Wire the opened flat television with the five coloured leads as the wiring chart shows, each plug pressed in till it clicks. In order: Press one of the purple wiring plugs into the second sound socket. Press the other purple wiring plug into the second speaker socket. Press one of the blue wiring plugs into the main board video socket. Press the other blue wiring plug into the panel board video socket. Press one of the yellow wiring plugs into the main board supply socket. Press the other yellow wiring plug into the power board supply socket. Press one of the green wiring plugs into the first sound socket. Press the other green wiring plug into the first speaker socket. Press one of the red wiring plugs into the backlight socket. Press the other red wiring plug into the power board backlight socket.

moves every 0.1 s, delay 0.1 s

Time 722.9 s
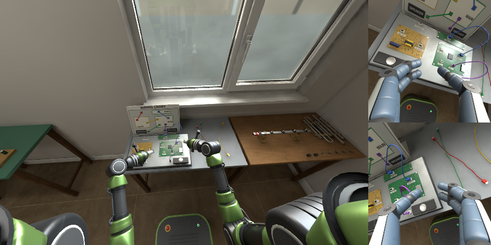C548 R514673361495583556597518482032t500475645i512524647m488524647e554656247 L440675345501578562593477528031t500524645i512476647m488477646e448655226

R512502485
hold
hold
hold
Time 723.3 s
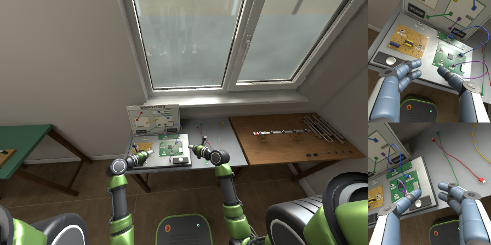C548 R520674355490579561596523486032t500475645i512524647m488524647e556656236 L440675346501578562593477528031t500524645i512476647m488477646e448655226

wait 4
R500500499
hold
hold
B500499500
B500492500
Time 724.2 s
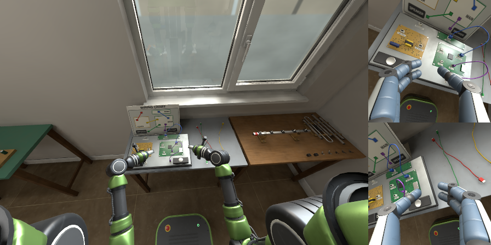C548 R520674355490579561596523485032t500475645i512524647m488524647e556656236 L440675346501578562593477528031t500524645i512476647m488477646e448655226

B500480500
R502500499 B500466500
B500454500
B500445500
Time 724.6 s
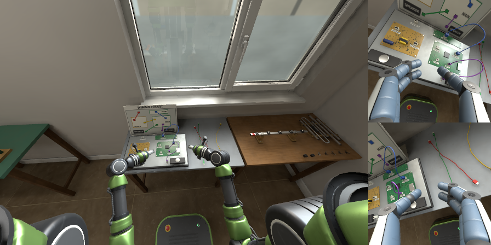C548 R521674355491579561596523485032t500475645i512524647m488524647e556656236 L441675346501578562593477528031t500524645i512476647m488477646e448655226

B500438500
B500435500
B500435500
B500438500
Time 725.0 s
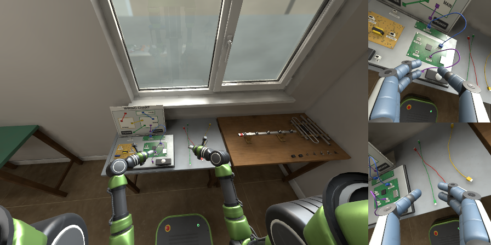C548 R519674355490579561596523485032t500475645i512524647m488524647e555656236 L439675345500578562593477528031t500524645i512476647m488477646e448655226

B500444501
B500453501
B500465500
B500478499
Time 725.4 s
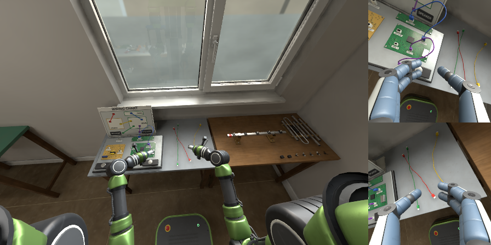C548 R519674355490579561596523485032t500475645i512524647m488524647e554656236 L439675345500578562593478528031t500525645i512476647m488477646e446655226

hold
hold
hold
hold
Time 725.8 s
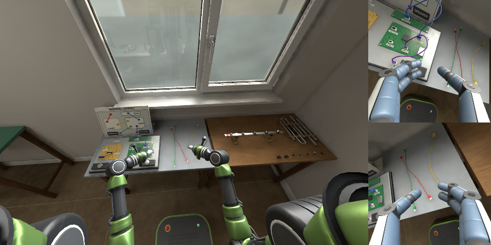C548 R519674355490579561596523486032t500475645i512524647m488524647e557656236 L440675345501578562593477528031t500524645i512476647m488477646e449655226

hold
hold
hold
hold
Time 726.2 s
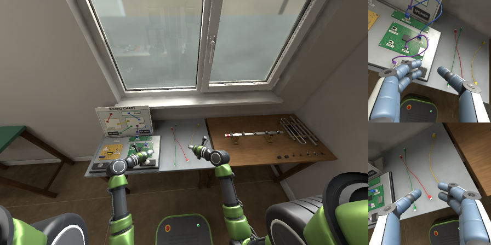C548 R519674355490579561596523485032t500475645i512524647m488524647e556656236 L439675346500578562593477528031t500524645i512476647m488477646e448655226

hold
hold
Rt500491503i500508502m500508502
Rt500476505i500524504m500524504
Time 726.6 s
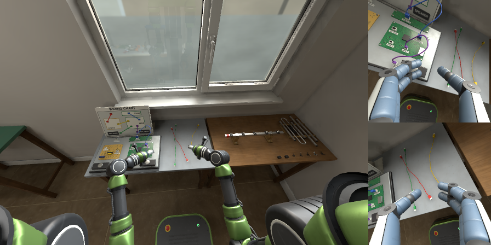C548 R520674355490579561596523485036t500473646i512526647m488526647e556656236 L440675346501578562593477528031t500524645i512476647m488477646e448655226

Rt500460502i500540502m500538502
Rt500462498i500540498m500536498
Rt500473496i500527496m500527496
Rt500487496
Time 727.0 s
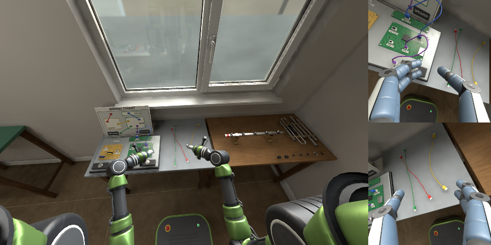C548 R520674355490579561596523485115t500433648i512567649m488563649e556656236 L440675346501578562593477528031t500524645i512476647m488477646e448655226

Rm500507498
Ri500501499
R500501500500499499500t500505500i500495500m500496500
R500509503498497497500t500512500i500488500m500489500
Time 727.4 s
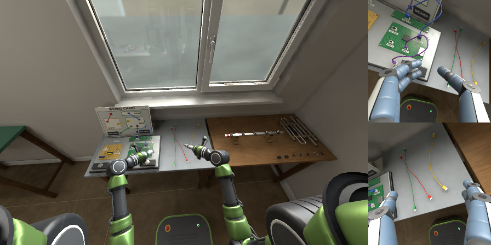C548 R520674355490579561596523486126t500426646i512572647m488572647e556656236 L440675346501578562593477528031t500524645i512476647m488477646e448655226

R500520507495494494500t500512500m500489500
R501533511492491490500t500511499i500490499m500490499
R502541514489487488500t500511499i500490499m500490499
R502545515488484486500t500512500i500490500m500489500
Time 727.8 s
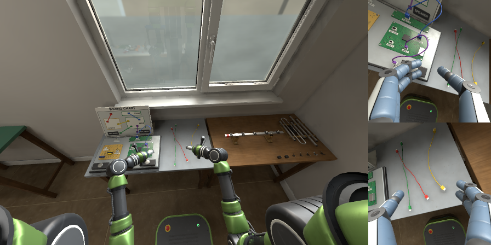C548 R520683358493583555599514492098t500442645i512557647m488557647e555656243 L440675346501578562593477528031t500524645i512476647m488477646e448655226

R503544515487483486500t500513500i500489500m500488500
R504542513486482487500t500513495i500488498m500488497
R505538512486482488500t500512490i500489494m500488493
R505535510485481489500t500513485i500488487m500487486
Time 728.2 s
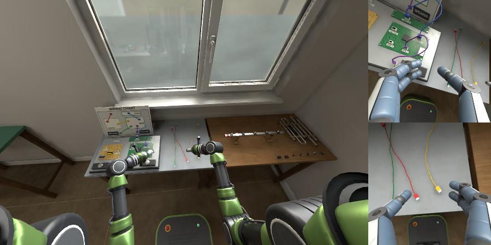C548 R521695362496590543600501508070t500457643i512545646m488544645e553656252 L440675345500578562593477528031t500524645i512476647m488477646e448655226

R505531508485481490500t500512489i500488486m500488487
R506527506485480492500t500511493i500489490m500489491
R507523505485480493500t500510498i500489496m500490497
R508518503484480494500t500506499i500491499m500494499
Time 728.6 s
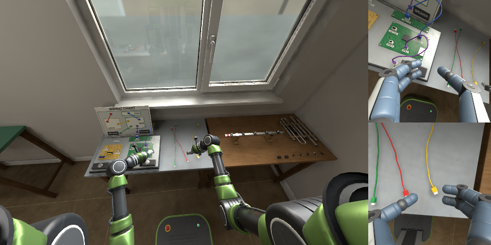C548 R523706364498597526595493532037t500473629i512528631m488527631e551654270 L440675345500578562593477528031t500524645i512476647m488477646e448655225

R508515502484480495500t500504500i500495500m500495500
R508510500484481496500t500502499i500499499m500498499
R508507500486483497500t500506497i500497498m500495498
R507503499488486498500t500502499i500498499m500498499
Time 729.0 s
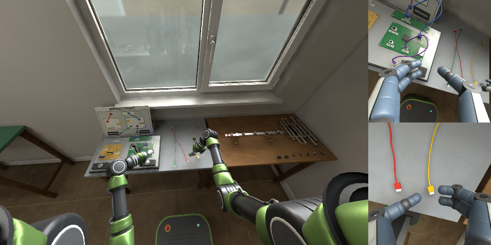C548 R525710364499599511587495549028t500477629i512523630m488523630e550651280 L440675345500578562593477528031t500524645i512476647m488477646e448655225

R506501498490489499500t500504499i500496499m500497499
Rt500498502i500500501m500501501
hold
hold
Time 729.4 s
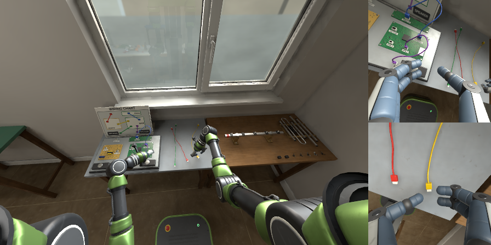C548 R526711364500600501581500559024t500480628i512520630m488521630e550647288 L440675345501578562593477528031t500524645i512476647m488477646e448655225

hold
Rt500499500
hold
R500502499
R501512496500502500500
R501523493500504500500
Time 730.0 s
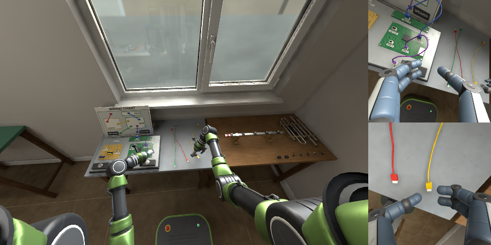C548 R526712364500600500580500559027t500477629i512521630m488521630e550647288 L440675345501578562593477528031t500524645i512476647m488477646e448655225

R502529493500504500500
R501527495
R501518498
hold
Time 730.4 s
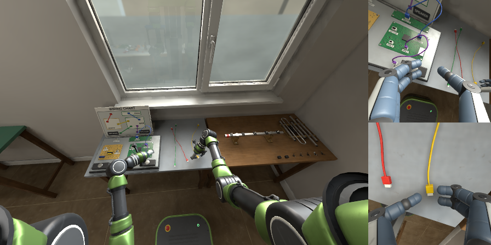C548 R527720362500600500582500557027t500477629i512521630m488521630e550647288 L440675345501578562593477528031t500524645i512476647m488477646e448655225

hold
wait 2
R500500499
R500502499
R500504499
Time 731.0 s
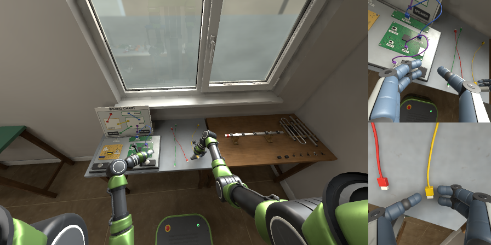C548 R527721362500600500583500556027t500477629i512521630m488521630e550647288 L440675345501578562593477528031t500524645i512476647m488477646e448655225

R500506499
R500506499
R500506499
R500504499
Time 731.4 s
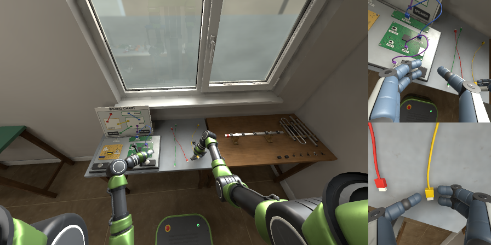C548 R527723362500600500583500556027t500477629i512521630m488521630e550647288 L440675345501578562593477528031t500524645i512476647m488477646e448655225

R500504499
R500499499
hold
Rt500499501
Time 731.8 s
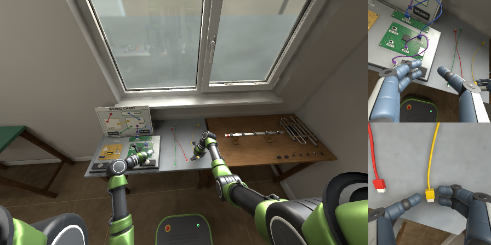C548 R527724362500600500582500557026t500478629i512521630m488521630e550647289 L440675345501578562593477528031t500524645i512476647m488477646e448655226

hold
Rt500500501
hold
Rt500504500i500495500m500495500
Rt500505500
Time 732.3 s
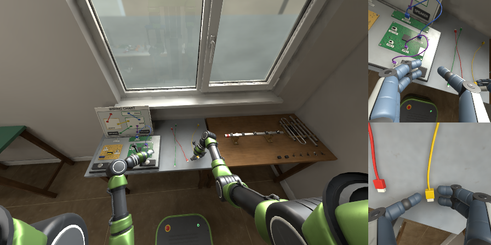C548 R527723362500600500583500556026t500478630i512521630m488521630e550647288 L440675345501578562593477528031t500524645i512476647m488477646e448655225

R501500499t500505500i500495500
Rt500505500i500495500m500495500
Rt500505500i500495500m500495500
Rt500505500i500495500m500495500
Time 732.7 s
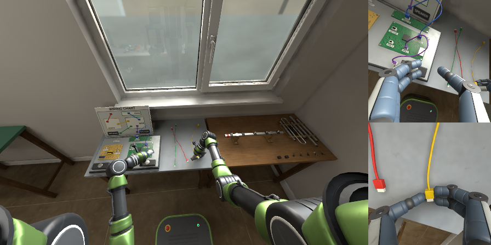C548 R527724362500600500583500557012t500485629i512514631m488514630e550647288 L440675345501578562593477528031t500524645i512476647m488477646e448655225

Rt500499500i500501500m500495500
Rt500502499i500499499m500499499
Rt500505497i500496498m500498498
Rt500509495i500493497m500496497
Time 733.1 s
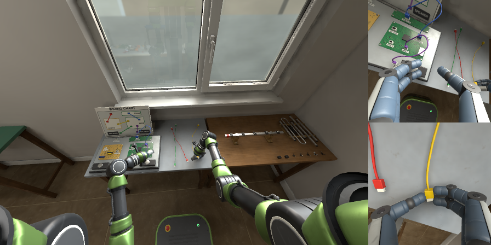C548 R527724362500600500583500556011t500485629i512514630m488513630e550647288 L440675345501578562593477528031t500524645i512476647m488477646e448655225

Rm500495497
Rm500494497
Rt500506497m500495498
Rt500504498i500495498m500496498
hold
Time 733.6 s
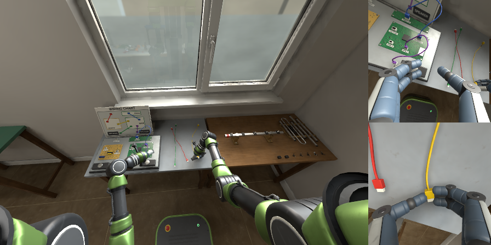C548 R527724362500600500583500556009t500487628i512513630m488513630e550647288 L440675345501578562593477528031t500524645i512476647m488477646e448655225

hold
R500495499
R500491499
R500486499
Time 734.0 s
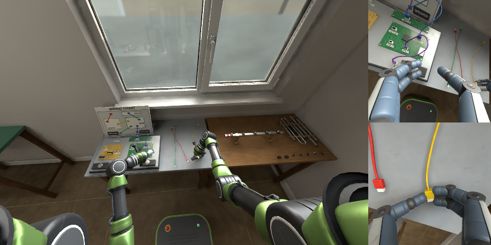C548 R527723362500600500583500556009t500486629i512513630m488513630e550647288 L440675345501578562593477528031t500524645i512476647m488477646e448655225

R500483499500499500500
R499478500502498498500
R498472501505496495500
R498464500509494492500
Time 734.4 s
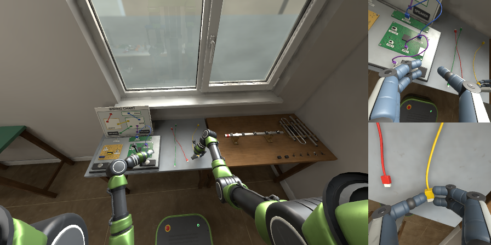C548 R527717362502600502582498558009t500486629i512513630m488513630e550648286 L440675345501578562593477528031t500524645i512476647m488477646e448655225

R498458498512492489500
R499460495514492486500
R500465493516493484500t500505498
R501470491517493483500t500506497i500494497m500495498
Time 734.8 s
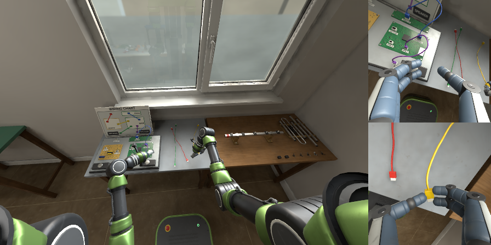C548 R527705362514598516575479563009t500486629i512513630m488513630e548651279 L440675345501578562593477528031t500524645i512476647m488477646e448655225

R503471490517494483500t500507496m500494497
R504470489518494483500t500506497m500495498
R505469489518494484500t500505498i500495497m500496498
R506468489518494484500t500504498
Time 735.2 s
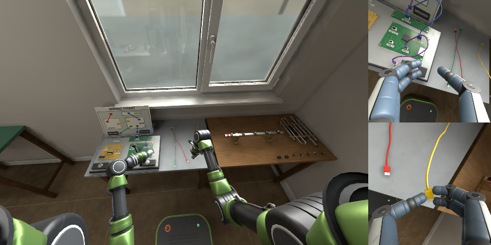C548 R528696359529589536565454561009t500486629i512513630m488513630e548654269 L440675345501578562593477528031t500524645i512476647m488477646e448655225

R507467490518494484500
R507467491518494483500i500496498
R507466492518494483500t500505498i500495498
R507465494518493484500
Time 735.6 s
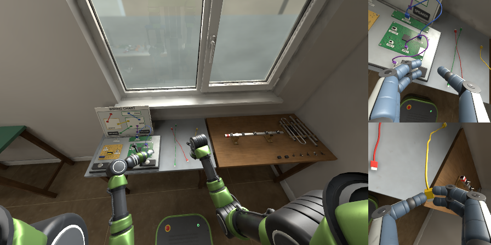C548 R530687358539576552553435555009t500486629i512513630m488513630e548655262 L440675345501578562593477528031t500524645i512476647m488477646e448655226

R507465495518492484500i500496498
R506465497517491484500
R504465499517491484500
R502465501516490484500
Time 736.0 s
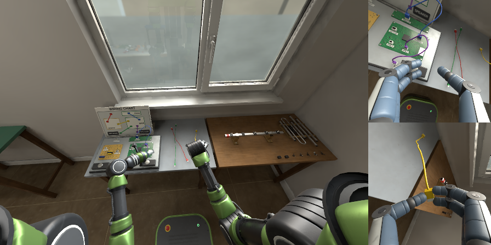C548 R532674357546555570534417544009t500486629i512513630m488513630e551656253 L440675345501578562593477528031t500524645i512476647m488477646e448655226

R501465502516489484500
R499465504516489483500
R497466504515488483500
R494467505514488483500
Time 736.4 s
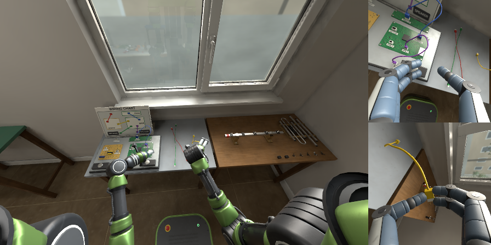C548 R532663359544534583514406532009t500486629i512513630m488513630e553656249 L440675345501578562593477528031t500524645i512476647m488477646e448655226

R492468505514487483500
R490469506513487483500
R489470505512487483500
R489473505511488484500
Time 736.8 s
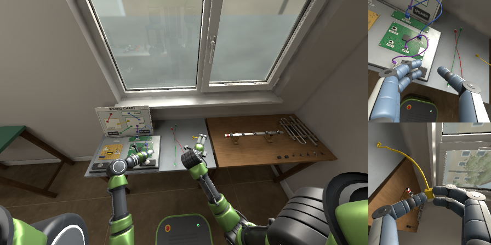C548 R529653361537515592493402519009t500486629i512513630m488513630e555656247 L440675345501578562593477528031t500524645i512476647m488477646e448655226

R490477504509490486500
R491482503507492488500
R493485503505494491500 L502500500
R497485509 L509503506502502499500
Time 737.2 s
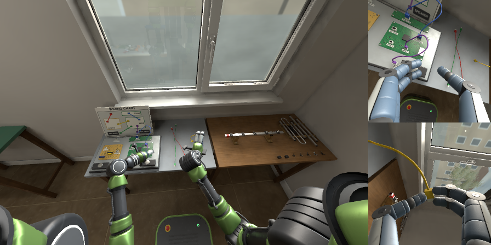C548 R526646362529503596478403509009t500486629i512513630m488513630e555656246 L440675345501578562593477528031t500524645i512476647m488477646e448655226

R502484516502498497500 L519506514503504499500
R506482524 L533511523505506498500
R508482530 L544515530506508497500
R509482531 L553518532507508497500
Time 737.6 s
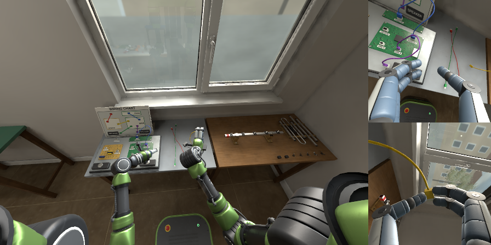C548 R527641369527500596475403507009t500486629i512513630m488513630e552656250 L448678352505576565594475522031t500524645i512476647m488477646e446656229

R509483531 L558520531508509497500
R508485527 L561521527508508497500
R508486524 L563521524507508496500
R506485519 L565522520506508497500
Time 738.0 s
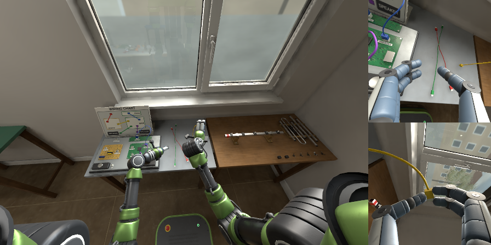C548 R529636378527500596475403507009t500486629i512513630m488513630e548656257 L466684361513571570595471512031t500524645i512476647m488477646e444656234

R505485515 L566523517506507497500
R503484511 L566524513505507498500
R503483507 L567525509505506498500
R502480503 L567525505504506499500
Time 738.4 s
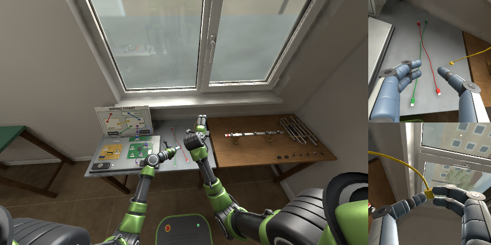C548 R530632382527500596475403507009t500486629i512513630m488513630e547655261 L484691366519567572595468504031t500524645i512476647m488477646e444656239

R501479501 L566526500504506500500
R500476499 L563525496503505500500
R500475499 L557524493503504501500
R500474499 L548520492502503501500
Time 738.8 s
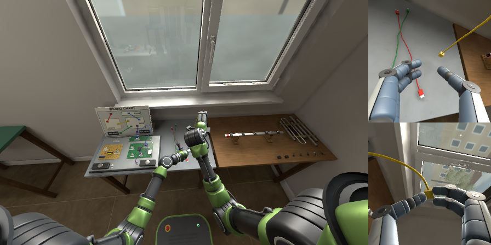C548 R531626383527500596475403507009t500486629i512513630m488513630e545654265 L504699367523564573595468498031t500524645i512476647m488477646e446656245

R500475499 L538516492502503501500
R500482499 L524510494
L513505496
hold
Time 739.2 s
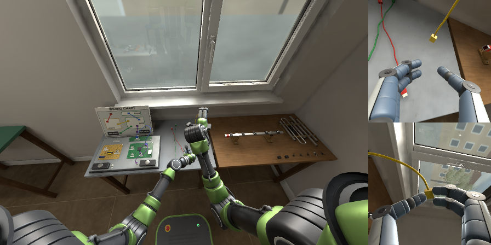C548 R531619383527500596475403507009t500486629i512513630m488513630e543653268 L516704365524563574595469495031t500524645i512476647m488477646e448656248

hold
hold
hold
L502497505496500501500
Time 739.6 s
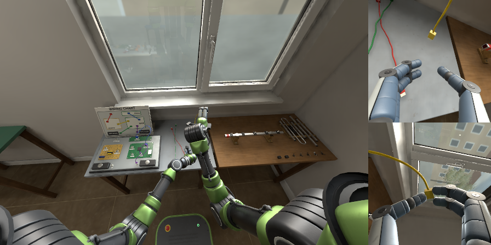C548 R531619383527500596475403507009t500486629i512513630m488513630e543653269 L516704365525563574595469494031t500524645i512476647m488477646e448656249

L504495511492500502500
L504493519487498505500
L502492525483496506500
L500488531481494508500
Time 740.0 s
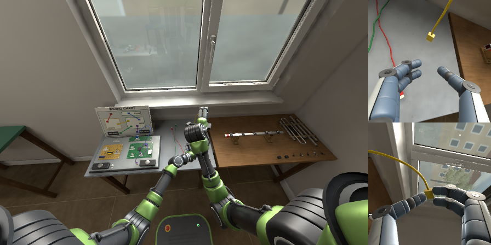C548 R531619383527500596475403507009t500486629i512513630m488513630e543653269 L518703369522571567596472499031t500524645i512476647m488477646e451655255

L498485534479493508500
L499484536478493508500
L500486534478495507500
L500491527480497507500
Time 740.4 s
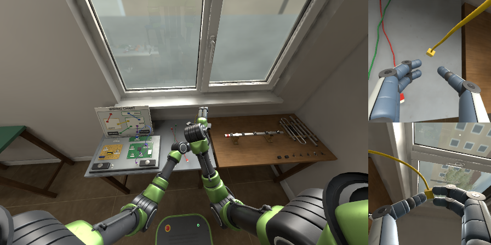C548 R531619383527500596475403507009t500486629i512513630m488513630e543653269 L517700378513584553597480509031t500524645i512476647m488477646e456652266

L499498518483499506500
L499502510486500505500
L498503506490501504500
L499502503
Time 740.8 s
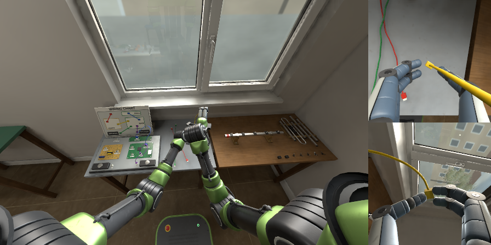C548 R531619383527500596475403507009t500486629i512513630m488513630e543653268 L517700384506593535598489514031t500524645i512476647m488477646e462644282

hold
L500500500498500501500
hold
L500499499
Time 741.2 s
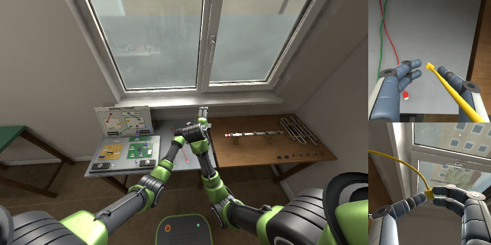C548 R531619383527500596475403507009t500486629i512513630m488513630e543653269 L517700385505595532599491513031t500524645i512476647m488477646e463642285

L500499499500500500500
Lt500496500i500505500m500503500
L499499498501502500500t500496499i500504499m500502500
L499499498501505500500t500486495i500511496m500510497
Lt500497499i500503499m500502500
